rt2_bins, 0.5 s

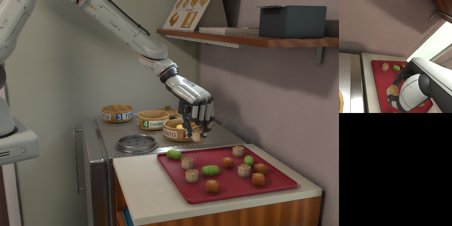R 615 -372 87, 3 -6 -100, 42 -91 7, 14, tips 21 41 177, 21 90 178, 9 62 94, -14 58 84, -30 58 76. Base. Camera -117 -1175 440, 59 77 -26, 79 -61 0

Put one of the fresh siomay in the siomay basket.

0 180 196 136 124 126 140 255 128 128 128 128 128 128 128 129 126 127 129 126 128 128 127 128 128 128
